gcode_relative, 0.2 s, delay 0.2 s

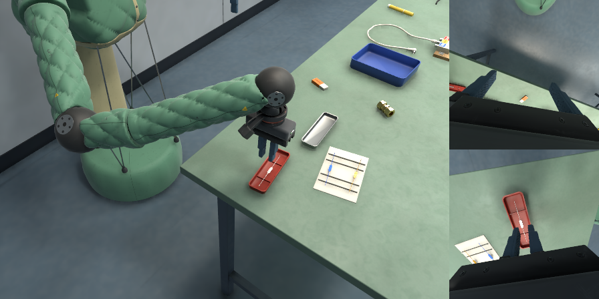R 905 -370 74, -1 0 -100, -100 9 1, 18. L 642 20 268, 0 0 -100, 0 100 0, 110. Camera 1123 -989 751, -34 61 -71, 88 47 -1

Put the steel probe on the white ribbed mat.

T1 G91 G1 X1.5 Y0.6 Z-2.2 A0.3 B-0.3 C0.5 S17.5
